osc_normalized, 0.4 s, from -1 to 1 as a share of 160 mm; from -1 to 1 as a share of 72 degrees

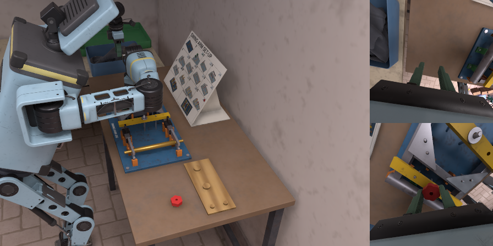R 410 86 104, 0 0 -100, -64 -77 0, 40. L 395 385 182, 0 0 -100, 1 -100 0, 36. Base. Camera 133 -1350 1036, 27 76 -60, 95 -32 2

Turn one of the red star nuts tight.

[0.000, 0.000, 0.000, 0.001, 0.000, -0.343, 0.01, 0.000, 0.000, 0.000, 0.000, 0.000, 0.000, 0.35, 0.000, 0.000, 0.000]
